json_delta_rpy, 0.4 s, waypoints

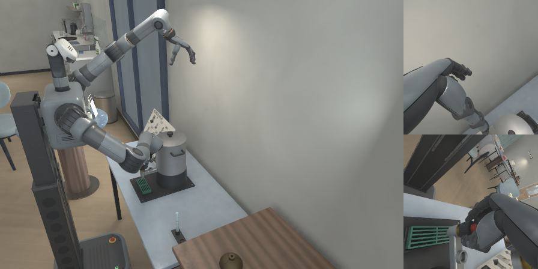R 381 14 168, 13 25 -96, -86 50 2, 26, tips 16 24 123, 25 67 125, 6 66 124, -14 43 56. L 632 -24 779, 0 0 -100, -100 0 0, 96, tips 17 13 122, 29 -106 123, 6 -107 125, -18 -107 121. Base. Camera 174 -1391 1115, 34 82 -46, 93 -38 2

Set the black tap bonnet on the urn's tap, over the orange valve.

{"right": {"position": {"x": 0.1, "y": 0.0, "z": -6.1}, "rotation": {"roll": 0.2, "pitch": -0.4, "yaw": 0.1}, "grip": 0.11, "thumb": {"thumb_x": 2.3, "thumb_y": 15.5, "thumb_z": -3.4}, "index": {"index_x": -1.0, "index_y": -9.1, "index_z": -2.4}, "middle": {"middle_x": 0.0, "middle_y": -5.0, "middle_z": -1.0}, "ring": {"ring_x": 0.1, "ring_y": -0.1, "ring_z": 0.2}}, "left": {"position": {"x": 0.2, "y": 0.1, "z": -0.1}}, "base": {"forward": 0.6, "left": 0.0, "turn_left": 0.0}}
